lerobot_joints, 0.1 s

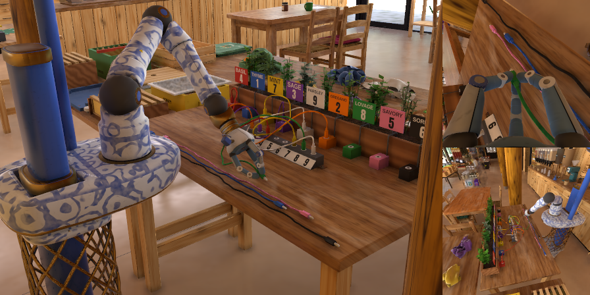R joints -45 59 -49 135 -62 8 -22, 390 -184 873, 9 -73 -68, -7 67 -74, 6, tips 0 -14 144, 8 4 144, -9 5 145. Torso joints 577. Base. Camera -442 -1228 1505, 52 77 -38, 82 -57 -4
{"j1.pos": -45.2, "j2.pos": 58.6, "j3.pos": -48.6, "j4.pos": 134.7, "j5.pos": -62.1, "j6.pos": 8.3, "j7.pos": -21.6, "grip.pos": 5, "thumb_x.pos": 0.0, "thumb_y.pos": -14.5, "thumb_z.pos": 144.4, "index_x.pos": 8.4, "index_y.pos": 4.1, "index_z.pos": 144.4, "middle_x.pos": -8.8, "middle_y.pos": 4.6, "middle_z.pos": 144.8, "t1.pos": 577.2, "forward.pos": 0.0, "left.pos": 0.0, "turn_left.pos": 0.0}

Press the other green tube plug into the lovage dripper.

{"j1.pos": -37.3, "j2.pos": 45.6, "j3.pos": -45.5, "j4.pos": 136.0, "j5.pos": -63.6, "j6.pos": 11.3, "j7.pos": -30.6, "grip.pos": 26, "thumb_x.pos": 0.0, "thumb_y.pos": 14.4, "thumb_z.pos": 124.5, "index_x.pos": -28.6, "index_y.pos": -16.3, "index_z.pos": 107.3, "middle_x.pos": 28.2, "middle_y.pos": -15.6, "middle_z.pos": 107.8, "t1.pos": 577.1, "forward.pos": 0.1, "left.pos": 0.1, "turn_left.pos": 0.0}
